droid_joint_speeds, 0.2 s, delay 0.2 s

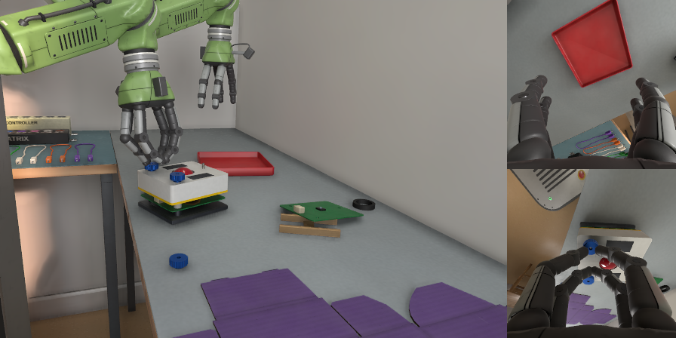R joints -59 -7 19 98 117 136 121, 305 84 100, 19 -6 -98, 45 89 3, 8, tips 17 -11 145, 18 13 146, -18 4 145, -18 -4 145. L joints 49 -34 68 77 58 -146 100, 296 443 171, 0 0 -100, 0 -100 0, 126, tips 18 74 147, 18 -74 147, -18 -74 147, -18 74 147. Torso joints 775. Base. Camera 632 -545 270, -22 94 -26, 97 24 4

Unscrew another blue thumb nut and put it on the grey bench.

[0.01, 0.01, 0.00, -0.01, 0.00, 0.00, 0.00, 1.00, 0.000, 0.000, 0.000, 0.000, 0.000, 0.000, 0.000, 0.000, 0.000, 0.000, 0.000, 0.000, 0.00, 0.00, 0.00, 0.00, 0.00, 0.00, 0.00, 0.00, 0.000, 0.000, 0.000, 0.000, 0.000, 0.000, 0.000, 0.000, 0.000, 0.000, 0.000, 0.000, 0.000, 0.000, 0.000, 0.00]
